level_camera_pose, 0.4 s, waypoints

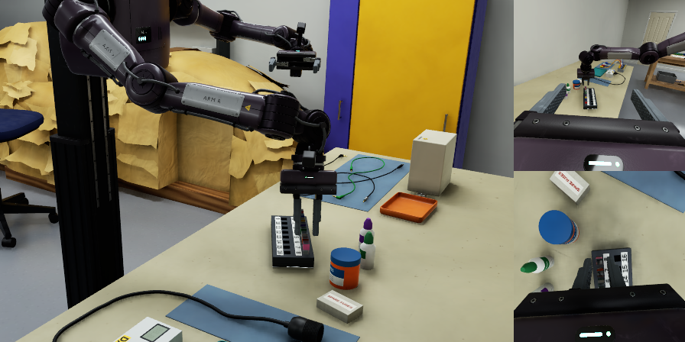R 110 474 1007, -1 95 -30, -100 -1 1, 25. L 104 223 1507, -15 9 -98, -99 1 15, 110. Camera 555, 1 33 94, 100 -2 0
R527618502499595470400499501025 L526556627485509402401501515110

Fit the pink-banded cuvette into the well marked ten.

R528626501500595470400500500025
